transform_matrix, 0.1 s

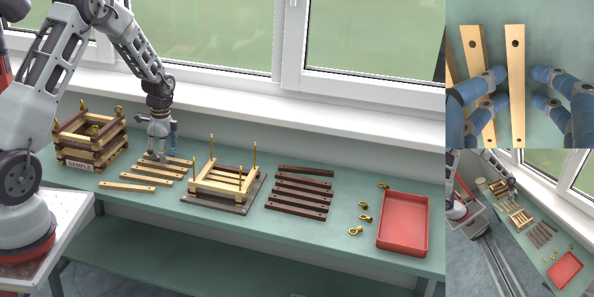R 533 487 736, 0 0 -100, 19 98 0, 26, tips 19 -21 146, 18 21 147, -18 21 147, -18 -21 147. Base. Camera 932 -828 1584, -13 85 -52, 99 16 0
matrix: -0.982 0.187 -0.004 0.533 0.187 0.982 0.003 0.487 0.005 0.003 -1.000 0.736; gripper: 0.026; thumb: 0.019 -0.021 0.146; index: 0.018 0.021 0.147; middle: -0.018 0.021 0.147; ring: -0.018 -0.021 0.147
base: 0.000 0.000 0.000

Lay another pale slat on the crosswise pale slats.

matrix: -0.982 0.187 -0.005 0.533 0.187 0.982 0.004 0.487 0.005 0.003 -1.000 0.736; gripper: 0.017; thumb: 0.019 -0.017 0.146; index: 0.018 0.015 0.147; middle: -0.018 0.016 0.147; ring: -0.018 -0.016 0.147
